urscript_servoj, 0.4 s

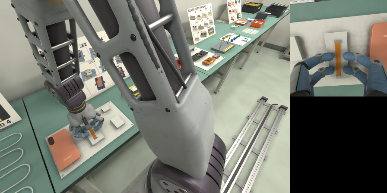R joints -16 23 134 -1 23 -69, 669 106 20, 0 -1 -100, 6 100 -1, 20, tips 18 -18 130, 18 18 130, -18 18 131, -18 -18 130. Torso joints 364. Camera 288 135 519, 53 -48 -70, -67 -74 0
servoj([-0.2822, 0.3951, 2.3381, -0.0147, 0.4094, -1.2106])
rq_move(215)
set_thumb([0.018, -0.018, 0.130])
set_index([0.018, 0.018, 0.130])
set_middle([-0.018, 0.018, 0.131])
set_ring([-0.018, -0.018, 0.130])
set_torso([0.364])

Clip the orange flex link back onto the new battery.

servoj([-0.2794, 0.3970, 2.3441, -0.0030, 0.3934, -1.2157])
set_thumb([0.018, -0.018, 0.131])
set_middle([-0.018, 0.018, 0.130])
